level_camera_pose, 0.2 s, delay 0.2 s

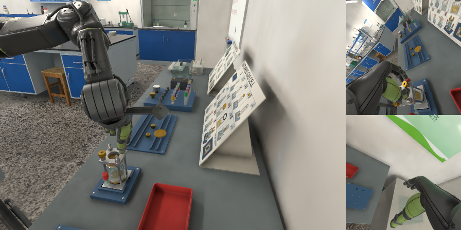R -297 44 41, 0 100 0, 90 0 -44, 96, tips 15 -12 123, 21 106 124, 4 106 125, -13 107 122, -28 104 102. L -132 332 440, -12 99 8, 6 9 -99, 25, tips 15 -27 124, 24 -67 126, 6 -67 125, -10 -40 63, -22 -40 57. Base. Camera 467, 1 48 88, 100 -1 0
R426511260500600500590500456096t500500500i500500500m500500500r500500500l500500500 L467583360488599508506509401025t500500500i500500500m500500500r500500500l500500500 B500500500

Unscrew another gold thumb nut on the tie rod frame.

L467582360497599514438509422025i499500500r500500503l500500502
